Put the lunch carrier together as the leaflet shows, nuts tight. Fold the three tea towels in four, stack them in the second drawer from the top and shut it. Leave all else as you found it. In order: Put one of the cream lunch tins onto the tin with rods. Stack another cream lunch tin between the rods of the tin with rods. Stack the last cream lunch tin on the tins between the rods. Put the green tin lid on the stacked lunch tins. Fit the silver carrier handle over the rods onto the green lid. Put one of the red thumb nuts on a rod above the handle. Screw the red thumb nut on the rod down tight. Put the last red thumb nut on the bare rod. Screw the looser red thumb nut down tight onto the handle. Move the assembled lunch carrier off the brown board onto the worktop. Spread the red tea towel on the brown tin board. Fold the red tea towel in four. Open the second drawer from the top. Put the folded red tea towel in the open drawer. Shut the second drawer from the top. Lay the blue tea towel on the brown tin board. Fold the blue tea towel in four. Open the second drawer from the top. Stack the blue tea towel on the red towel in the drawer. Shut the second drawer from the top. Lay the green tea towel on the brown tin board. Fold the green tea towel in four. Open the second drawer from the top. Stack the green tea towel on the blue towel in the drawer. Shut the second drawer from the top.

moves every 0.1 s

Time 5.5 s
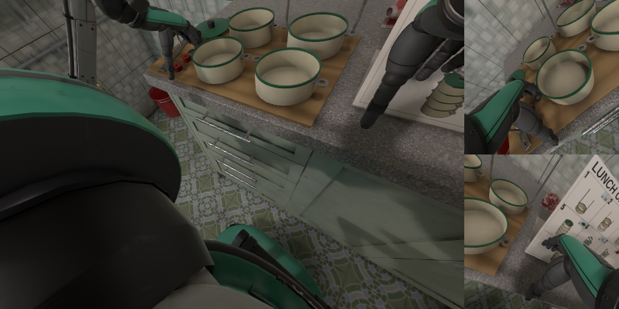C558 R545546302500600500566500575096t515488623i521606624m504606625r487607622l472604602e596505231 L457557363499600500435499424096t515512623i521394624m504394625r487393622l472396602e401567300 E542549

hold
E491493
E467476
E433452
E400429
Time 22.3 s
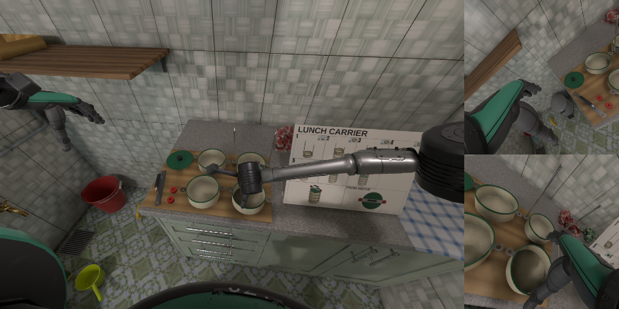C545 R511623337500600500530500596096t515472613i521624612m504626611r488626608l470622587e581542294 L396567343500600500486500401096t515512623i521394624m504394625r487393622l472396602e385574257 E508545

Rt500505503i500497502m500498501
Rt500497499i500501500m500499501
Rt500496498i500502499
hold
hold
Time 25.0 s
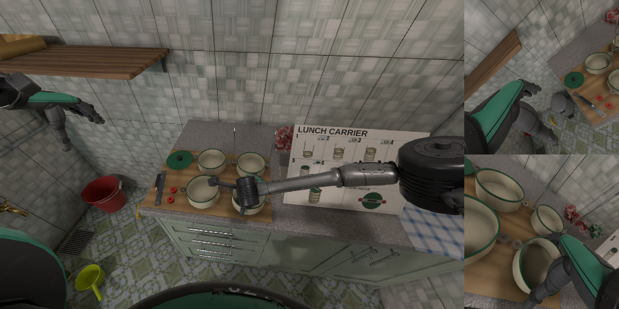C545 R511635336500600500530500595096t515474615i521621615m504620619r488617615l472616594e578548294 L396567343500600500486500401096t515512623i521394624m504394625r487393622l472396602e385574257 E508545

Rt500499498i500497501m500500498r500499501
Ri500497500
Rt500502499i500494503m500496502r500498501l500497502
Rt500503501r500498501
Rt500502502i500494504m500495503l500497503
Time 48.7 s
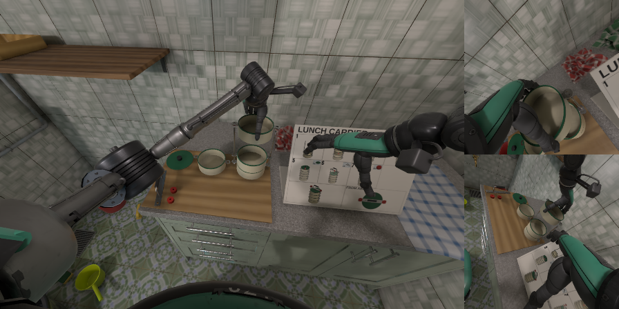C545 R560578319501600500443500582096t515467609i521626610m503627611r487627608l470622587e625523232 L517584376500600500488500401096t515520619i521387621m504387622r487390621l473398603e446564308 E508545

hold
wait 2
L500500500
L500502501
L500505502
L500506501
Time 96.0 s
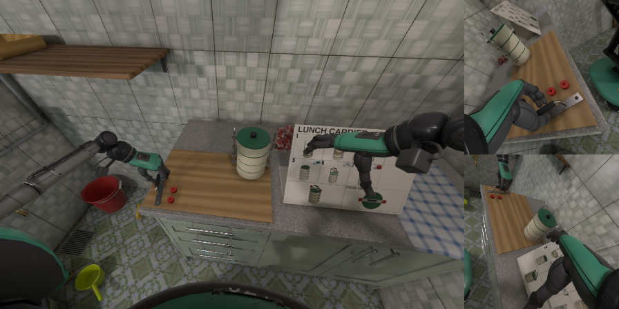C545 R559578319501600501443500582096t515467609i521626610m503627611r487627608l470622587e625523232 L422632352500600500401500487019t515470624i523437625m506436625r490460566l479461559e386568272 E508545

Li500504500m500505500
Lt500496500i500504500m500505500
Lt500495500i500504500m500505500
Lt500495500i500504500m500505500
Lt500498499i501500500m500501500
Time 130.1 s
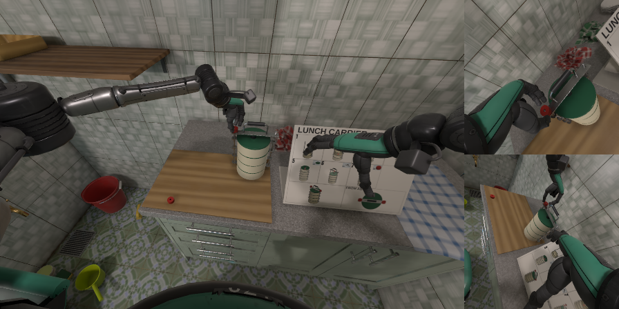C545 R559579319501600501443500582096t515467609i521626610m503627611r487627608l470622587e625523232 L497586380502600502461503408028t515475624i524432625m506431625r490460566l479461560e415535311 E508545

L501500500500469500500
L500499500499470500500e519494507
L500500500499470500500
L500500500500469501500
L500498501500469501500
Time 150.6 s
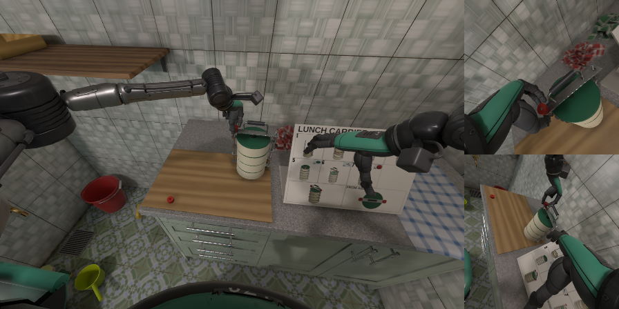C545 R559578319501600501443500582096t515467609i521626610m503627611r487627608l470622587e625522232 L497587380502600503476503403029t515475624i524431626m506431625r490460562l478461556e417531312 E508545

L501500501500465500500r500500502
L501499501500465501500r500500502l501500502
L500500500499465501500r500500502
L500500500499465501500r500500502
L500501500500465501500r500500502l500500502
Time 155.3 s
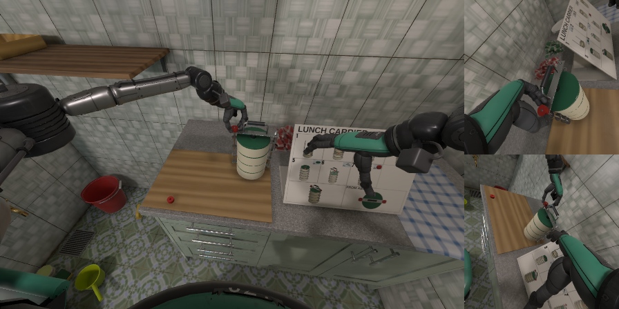C545 R559578319501600500443500582096t515467609i521626610m503627611r487627608l470622587e625522232 L498588380503600501418503443026t515473624i524433625m506432625r490458556l478458551e414535310 E508545

Li500499500r500501501l500501501
L500500500500499500500t500501500r500503503l501503503
L500500500500493500500i500499500r500502506l500502505
L500500500500485500500
L499500500500476500500t500501500i500499500l500500503
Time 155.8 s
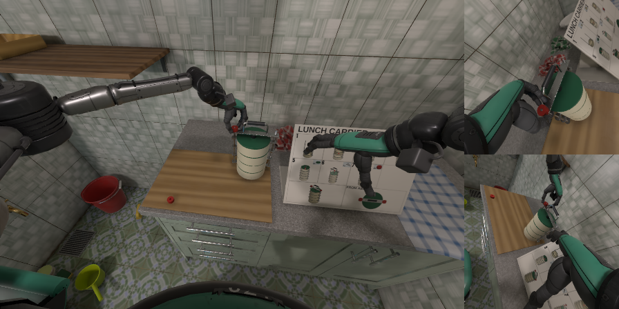C545 R559578319501600500443500582096t515467609i521626610m503627611r487627608l470622587e625522232 L498588380503600501428503431028t515474624i524432625m506432625r490460562l478461556e414534310 E508545

L500499500500469500500r500500502
L500500500500466500500r500500502l501500502
L501500500500465500500r500500502e512490505
L501500500499465500500r500500502
L500499500499465500500r500500502l500500502
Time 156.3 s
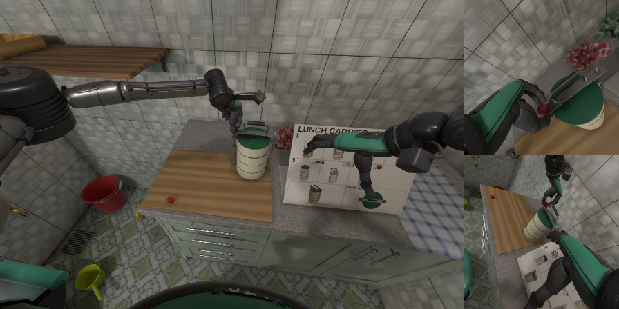C545 R559578319501600500443500582096t515467609i521626610m503627611r487627608l470622587e625522232 L498588380502600503482503402028t515475624i524431625m506432625r490460564l479461558e418530312 E508545

L500500500500465501500r500500502
L500500501500465501500
L500500501499465501500e532498507
L500500500499465500500
L500500500500465500500
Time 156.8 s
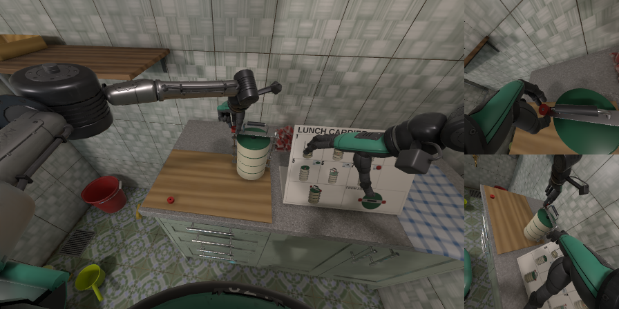C545 R559579319501600501443500582096t515467609i521626610m503627611r487627608l470622587e625522232 L497588380500600503546503411028t515475624i524431625m506432625r490460566l478461559e432530315 E508545

L500502500500466501500
L501500500500472501500
L501499500500480500500t500498500i500501500m500503500
L500500499499490500500t500493500i500507500m500508500
Lt500489500i500510500m500511500
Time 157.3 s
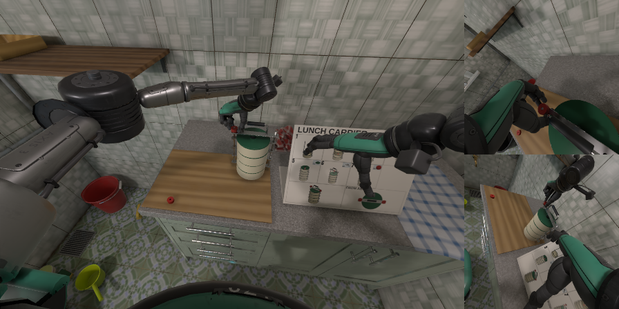C545 R559579319501600500443500582096t515467609i521626610m503627611r487627608l470622587e624522232 L497588380499600502575503434021t515471624i524435625m506435626r490460566l478461559e446533316 E508545

L499500500500500500500t500493501i500508501m500501500
Lt500498499i499498500m500501499r500500499
L500500500t501492496i498499498m500503497r500500497l501500498
Lt501485494i498503497m499507496
Lt501491497i499503499m500505498r500500497l501499497
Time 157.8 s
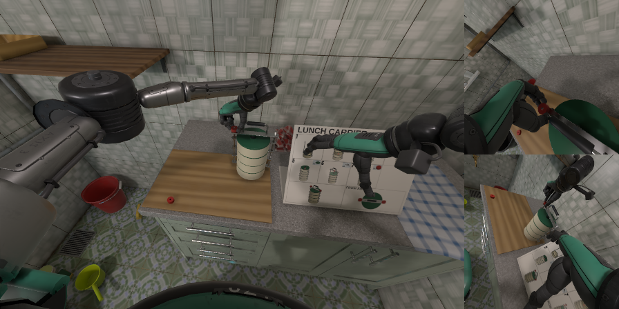C545 R559579319501600500443500582096t515467609i521626610m503627611r487627608l470622587e625522232 L497588380499600503575503434018t515469624i523436625m506436625r490460563l479461558e446533316 E508545

Lt501490498i500505499m500506498r500500497
Lr500500497l501500498
L499499500500501500500r500500497l500500498
L500499500500506500500i499504499r500500497l500500498e493496500
L500500500500513500500
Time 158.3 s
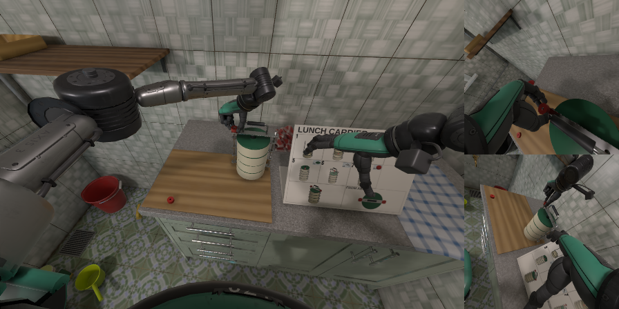C545 R559578319501600500443500582096t515467609i521626610m503627611r487627608l470622587e625522232 L497588380499600503571503430018t516469624i524436625m507436625r490460559l479460554e445532316 E508545

L500500499500521500500t500490497r500499497l500499498
L500499499500527500500
L500500499500530500500e471494498
L500500499500531499500r499499499l500499498
L500499499500531499500
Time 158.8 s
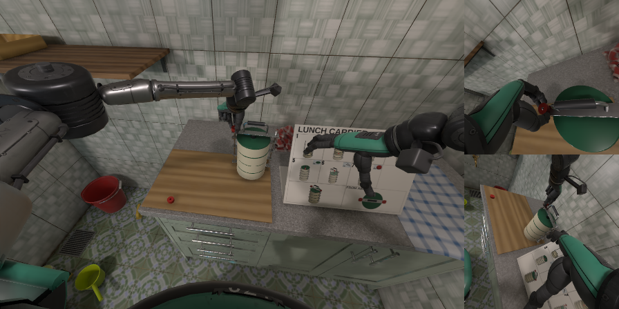C545 R559578319501600501443500582096t515467609i521626610m503627611r487627608l470622587e625522232 L497588380500600503527503404018t516469624i523436625m506436625r490459557l478459552e431530315 E508545

L501499498500530499500t499490497r499499499
L501500498500530500500t499491497r500498499
L501500498500530500500e478499494
L501499499500530499500
L501499499500530499500t499490497
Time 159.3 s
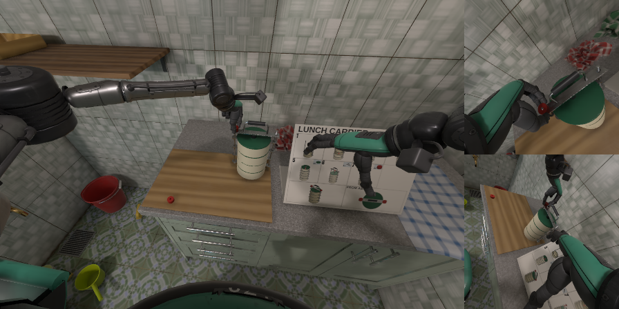C545 R560578319501600500443500582096t515467609i521626610m503627611r487627608l470622587e625522232 L498587380502600502471503404018t515469624i523436625m506436625r490457556l478458551e418530312 E508545

L501499499500530499500
L500500499500531499500
L500500500501531500500m500507498
L501499500501529500500e497505498
L500500500501524500500t501488497i500505499
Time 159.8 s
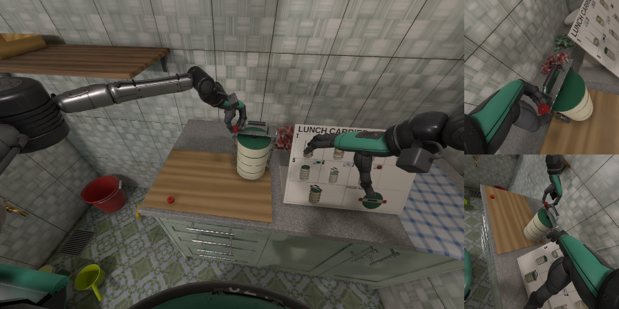C545 R560578319501600501443500582096t515467609i521626610m503627611r487627608l470622587e625522232 L498588380503600501426503433018t514470624i523436625m506436625r490457556l478458551e414533310 E508545

L501499500500518500500
L501500499500510500500t501487496
Lt501485495m499507497
L500500499i499505498m499508497
hold
Lt501489497i499504499m500506498
Lt501496499i500501500m500502499
Lt500501500i500499500m500499500
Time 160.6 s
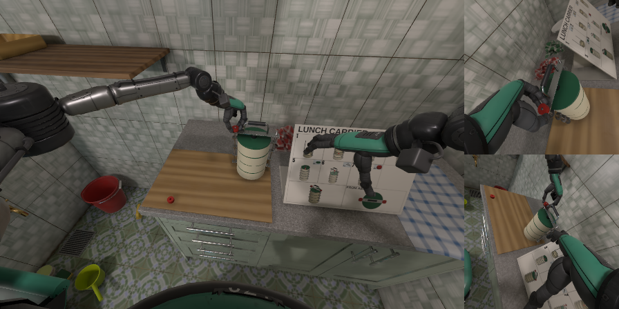C545 R560578319501600500443500582096t515467609i521626610m503627611r487627608l470622587e625522232 L498588380503600501418503443019t514470624i524437625m506436625r490457556l478458551e414535310 E508545

Lt500501500i500498500m500498500
Lt500501500i500497500m500498500
Lt501501500i500497500m500497500
Lt501501500i500497500
hold
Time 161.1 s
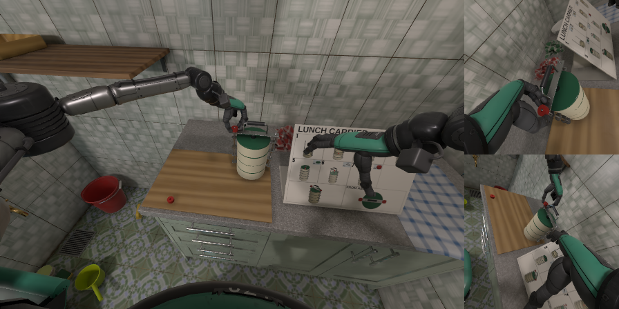C545 R559578319501600501443500582096t515467609i521626610m503627611r487627608l470622587e625522232 L498588380503600501418503443026t514474624i524433625m506433625r490457556l478458551e414535310 E508545

L500500500500499500500t501501499
L500500500500493500500
L500500500500485500500
L500499500500476500500
L499500500499469500500t500499501m500499500r500501501l500500501e502486501
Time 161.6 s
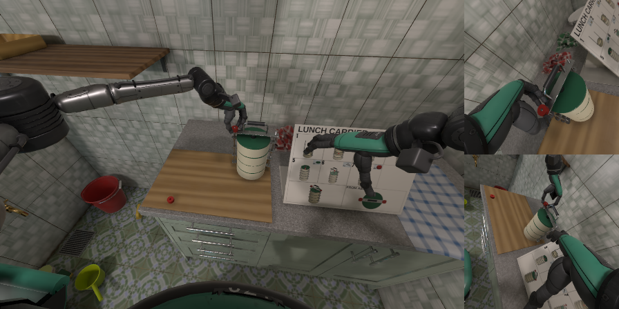C545 R559578319501600500443500582096t515467609i521626610m503627611r487627608l470622587e625522232 L498588380503600502436503423027t515474623i524432625m506432625r490457556l478458551e414533310 E508545

L500500500499466500500t500500501r500502504l500501503
L501500500500465500500i500499501m501499500
L501501500500465501500r500501507l501502505
L500500500500465501500t500501500r500501505l500500503
L500499500500465500500r500501504l500500503e526496508
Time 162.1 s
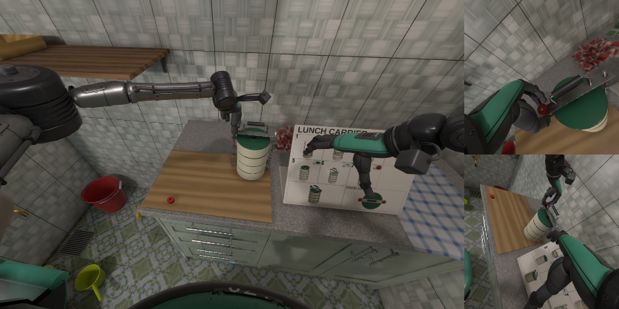C545 R559579319501600500443500582096t515467609i521626610m503627611r487627608l470622587e625522232 L498588380501600503489503401028t515475624i524431626m506431625r490459563l478460556e420530312 E508545

L500500500500465500500r500500502l500500502
L500500501499465500500r500500502
L500500500499465501500r500500502
L500500500499465501500l501500501e536501505
L500500500500466501500
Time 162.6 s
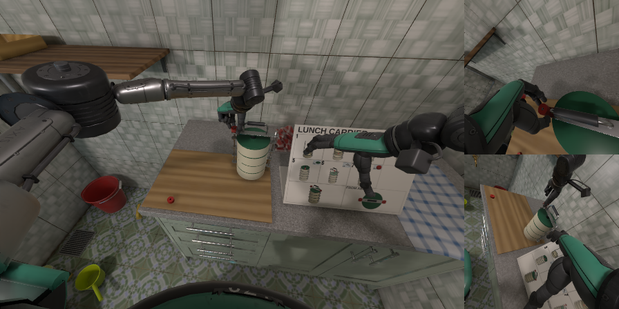C545 R559578319501600501443500582096t515467609i521626610m503627611r487627608l470622587e625522232 L497588380499600503557503418029t515475624i524431626m507431625r490460566l479460558e436529316 E508545

L500500500500472500500l500500501
L500500500500480500500t500498501i500504500m500503500l500501501
L500500500500489500500t500493501i500507500m500509500
Lt500489500m500511500
Lt501501500i500507500m500506500
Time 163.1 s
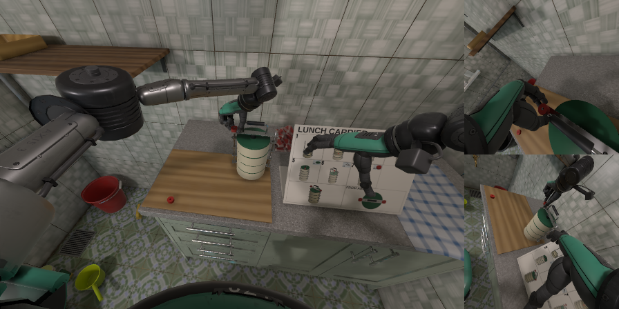C545 R559578319501600501443500582096t515467609i521626610m503627611r487627608l470622587e625522232 L497588380499600503576503435020t513472625i524437626m507437627r490460566l479461559e446531316 E508545

Lt502495498i499503499m500502498
Lt502488496i499505498m499505497r500500498l500500499
Lt502482496i499505498m499505497r500500497l501500497
Lt503483496i499506498m499506498
Lt504483496i499507498m500507497r500500497l501499497
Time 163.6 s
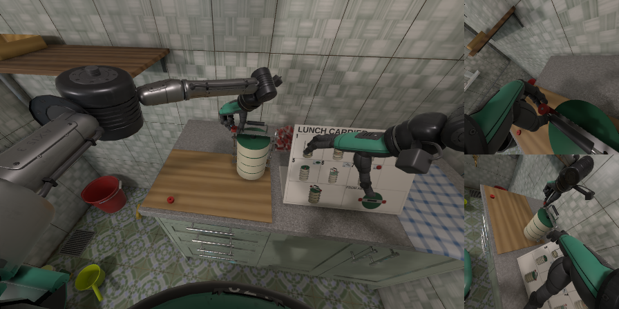C545 R559578319501600501443500582096t515467609i521626610m503627611r487627608l470622587e625522232 L497588380499600503575503434018t513471625i524438626m506437626r490460563l479461557e446531316 E508545

Lt504487496i499506498m500506497r500500497l501499497
L500500500500501500500t504485496i499507498m500507497
L500500500500506500500t504483495i498508497m500508497r500500497l500500498
L500499500500513500500t504481494i498509497l500500498
L500500500500521500500t503487497i499507498m500506498r500499497l500500498e478494500
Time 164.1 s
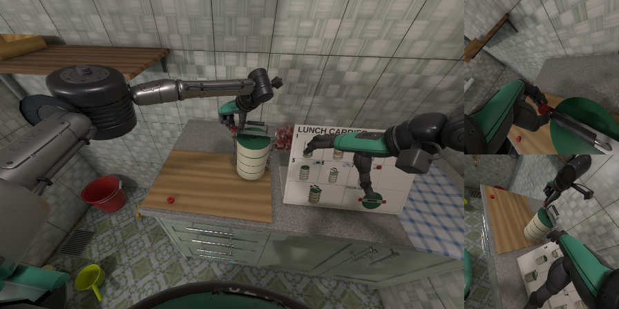C545 R559578319501600500443500582096t515467609i521626610m503627611r487627608l470622587e625522232 L497588380499600503566503425017t515470624i524438626m507438625r490460559l479460553e443531316 E508545

L500500499500527500500i499507498l500499498
L500500498500530500500t501487497r500499498
L500500499500531500500
L500500499500530500500t500486496i498509497m499507497r499499499l500499499e472498495
L500500499500530499500t499488496i499508497m500506497
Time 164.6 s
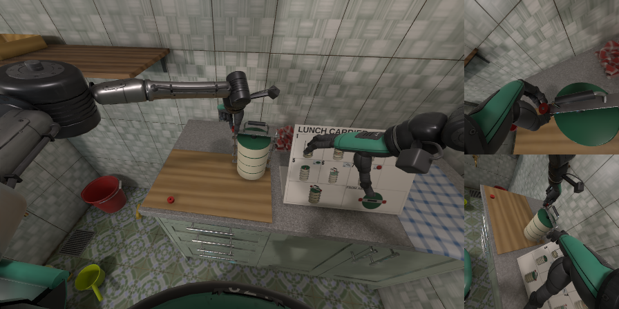C545 R560578319501600501443500582096t515467609i521626610m503627611r487627608l470622587e625522232 L498588380500600503516503401017t516470625i524437626m506438625r490459557l478459551e428529314 E508545

L500500499500530499500t498486495i498509497
L500500498500530499500t499484495i499510497m500507497r500499499
L500499498500531500500t500486496i499508498m500506498e479500494
L500499499500531500500t501487497r500499499
L500499500500530499500
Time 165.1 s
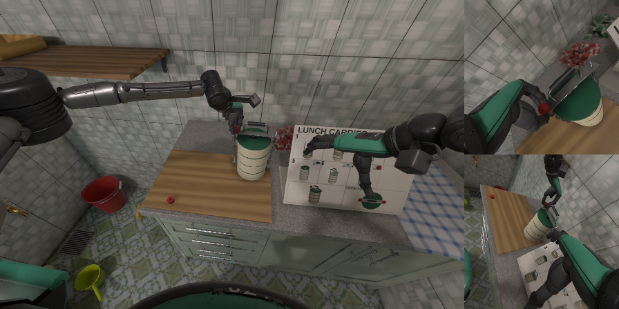C545 R560579319501600501443500582096t515467609i521626610m503627611r487627608l470622587e625522232 L498589380502600502460503408018t514470624i524438626m507438625r490458556l478458551e416530311 E508545

L500499499500530499500t501485496i498509497m499507497
L499499500500530500500t501487497i498507498m499505498
L499499500501529500500
L499499500501524499500
L499499500501518500500
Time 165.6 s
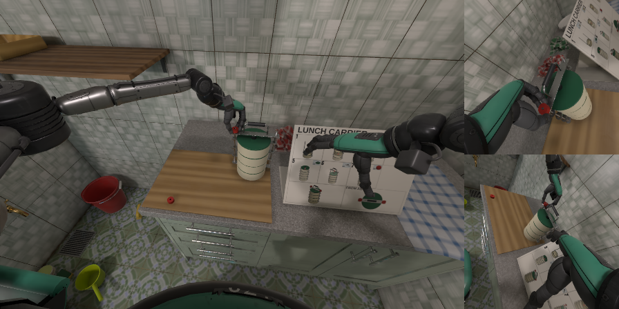C545 R559579319501600500443500582096t515467609i521626610m503627611r487627608l470622587e625522232 L497589380503600501422503438018t514470625i524437626m506438625r490457556l478458551e413534310 E508545

L499499500500510500500t500488496
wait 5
L500498499
hold
L499498499
Lt499488497
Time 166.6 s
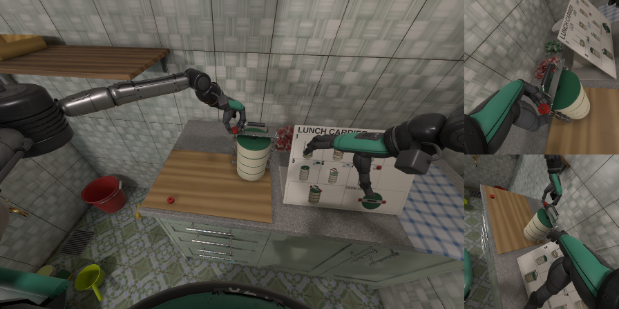C545 R559579319501600500443500582096t515467609i521626610m503627611r487627608l470622587e625522232 L497589380503600501418503443018t514470624i524437626m506438625r490457556l478458551e414535310 E508545

hold
hold
Lt500494499i500504499m500503499
Lt501500500i500499500m500501500
Lt501501500m500499500
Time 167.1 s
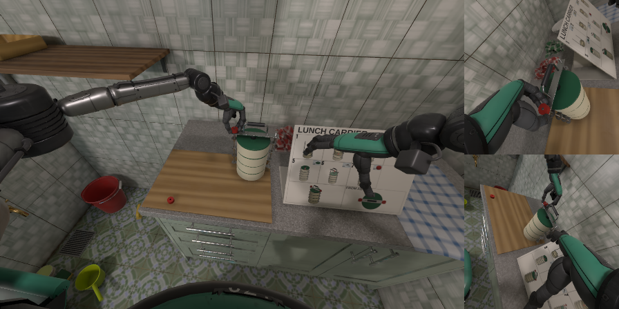C545 R559579319501600500443500582096t515467609i521626610m503627611r487627608l470622587e625522232 L497589380503600501418503443019t514471625i524437626m506438626r490457556l478458551e414535310 E508545

Lt500501500i500498500m500498500
Lt500502500i500498500m500497500
Lt500502500i500497500m500497500
Lt501504500i500495500m500496500r500500503l500501503
Lt501502500r500501504
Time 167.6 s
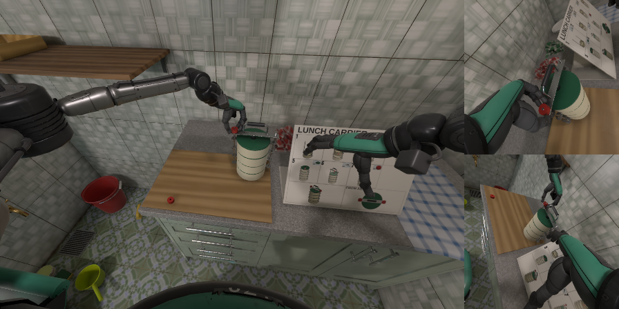C545 R559579319501600501443500582096t515467609i521626610m503627611r487627608l470622587e625522232 L497588380503600501418503443028t514475625i524432626m506433626r490458557l478459552e414535310 E508545

Li500498500r500502507l501502506
Ll500501504
L500500500500496500500r500500504l500500503e499494500
L500500500500490500500r500500502l500500502
L500500499500481500500r500500502
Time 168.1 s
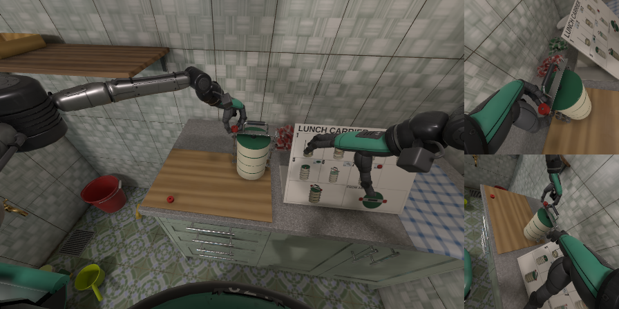C545 R559577318500600500443500582096t515467609i521626610m503627611r487627608l470622587e625522232 L497587380503600501425503434029t515476625i524431626m506432626r490459564l478460558e413532310 E508545

L501498500500472500500
L501499500500467501500r500500502l501500501
L501500499499465501500
L501500500500465500500l500500501
L501500501500465500500
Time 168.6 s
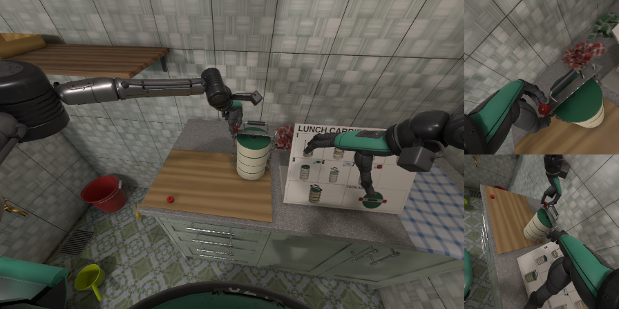C545 R559577319501600501443500582096t515467609i521626610m503627611r487627608l470622587e625522232 L497587380502600503476503403029t515476625i524431626m506432626r490459566l479461559e416528311 E508545

L500500501500465500500e524495508
L500500501500465500500
L501499500500465500500
L500501500499465501500
L500500500499465501500e537500506
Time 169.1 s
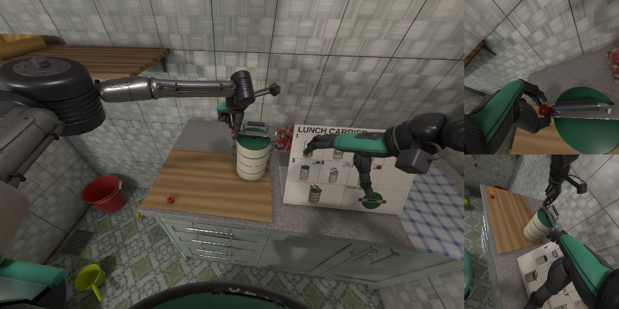C545 R559578319501600500443500582096t515467609i521626610m503627611r487627608l470622587e625522232 L497588380500600503540503408029t515476625i524431626m506432626r490459566l478461559e430528315 E508545

L501500500499465500500
L501499500500469500500
L500500500500476501500
L500500500500485501500t500493500i500507500m501506500
L500500500500493500500t500490500i500510500m501508500
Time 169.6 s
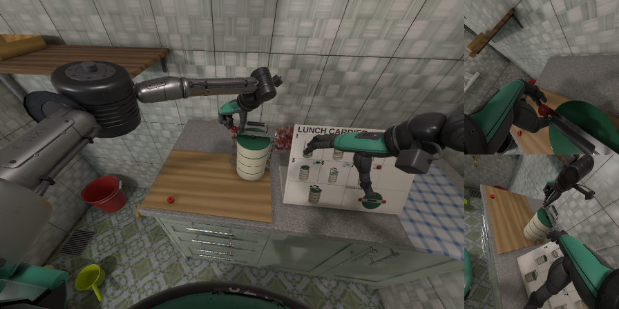C545 R559578319501600501443500582096t515467609i521626610m503627611r487627608l470622587e625522232 L497588380499600503575503434024t514473625i524434626m506434626r490459566l478461559e445530316 E508545

Lt501493499i499504499m500503499r500500499l501500500
Lt501489497i499504498m499504498r500500497l501500498
Lt502485495i499504498m499506497
Lm500507497r500500497l501500497
Lt501486496i499506498m500508497r500500497
Lm500509497l501500498
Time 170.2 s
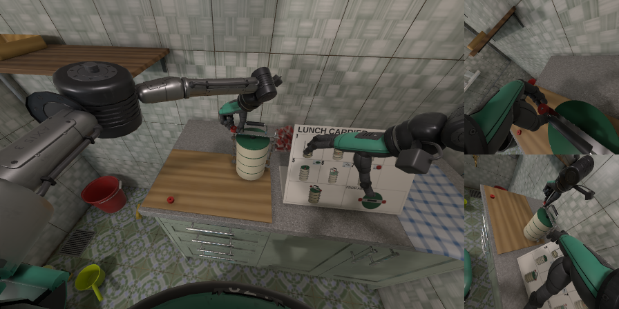C545 R559578319501600501443500582096t515467609i521626610m503627611r487627608l470622587e625522232 L497588380499600503575503434017t515469624i524438625m506436625r490459562l479460556e446530316 E508545

L499500500500504500500r500500497l500500498
L499500500500510500500l500500498
L499500499500517500500
L499500499500524500500t500486496m500507497r500499497l500499498e475494499
L499500499500529500500
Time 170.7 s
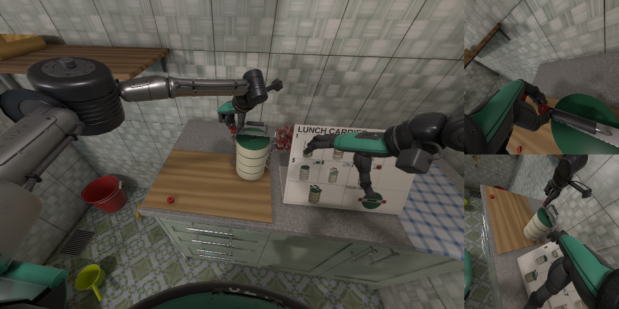C545 R559578319500600500443500582096t515467609i521626610m503627611r487627608l470622587e625522232 L497588380499600504553503415017t516469624i523438625m506437625r490459559l479460553e438528316 E508545

L500500499500530500500t499484495i499506499m499508497l500499498
L500500499500530499500i499507498r500499498
L500500499500531499500l500499499e470498494
L499500499500531500500l500499499
L499499499500531500500
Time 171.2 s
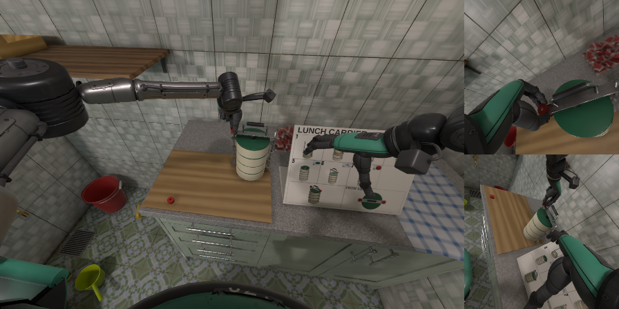C545 R559579319501600501443500582096t515467609i521626610m503627611r487627608l470622587e625522232 L497589380500600503499503400017t515469624i523438625m505436625r490458556l478458551e424528313 E508545

L500500499500530499500
L500500499500530499500
Re500501500 L499499499500531499500e485501494
L499499500500531499500t500484495m500509496r499499499
L500499500500530500500
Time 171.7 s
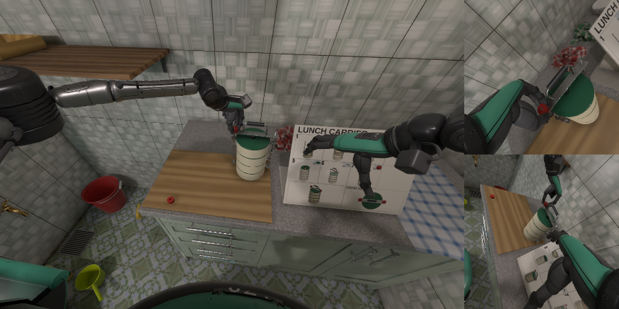C545 R559579319501600500443500582096t515467609i521626610m503627611r487627608l470622587e625522232 L497588380502600502445503416017t514469624i523438625m505436625r490457556l478458551e414529310 E508545

L500499500500530500500
L500499500500527499500
L500499500501521499500
L500499500501514500500
hold
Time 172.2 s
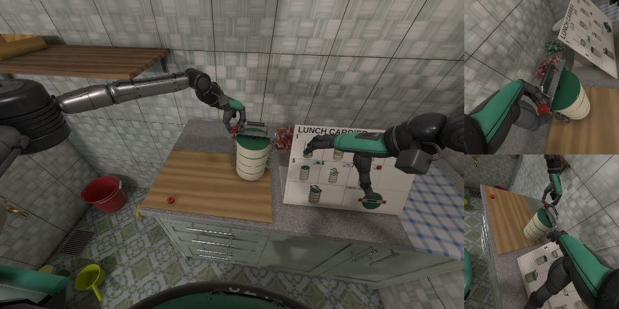C545 R560578319501600501443500582096t515467609i521626610m503627611r487627608l470622587e625522232 L497588380503600501418503443017t514469624i523439625m505436625r490457556l478458551e414534310 E508545

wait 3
Lt499488496i500504499m500507497
Lt500496499i500501500m500502499
Lt500501500i500499500m500499500
Lt500501500i500499500m500499500
Lt500501500i500498500m500498500
Lt500502500i500497500m500498500
Lt500503500i500496500m500496500
